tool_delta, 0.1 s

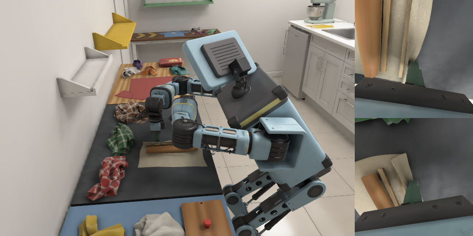R -135 786 1253, 0 100 0, -3 0 100, 0. L 25 786 1264, 0 100 0, -3 0 100, 0. Base. Camera 1600, -2 46 89, 100 4 0

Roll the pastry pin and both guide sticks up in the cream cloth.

R501506501500500500500 L500506501500500500502 B500500500
